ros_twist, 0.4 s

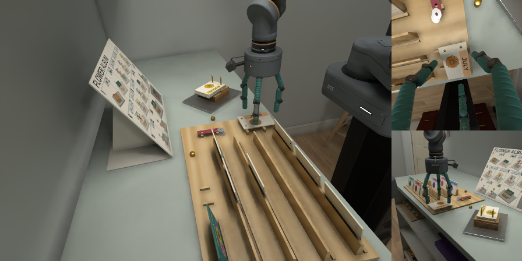R 333 -99 52, 0 0 -100, 48 -87 0, 100. Camera 606 514 461, -9 -81 -58, -98 17 -9

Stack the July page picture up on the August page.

twist: {linear: {x: 0.000, y: 0.000, z: -0.037}, angular: {x: -0.02, y: 0.01, z: -0.02}}
gripper: {position: 0.095}
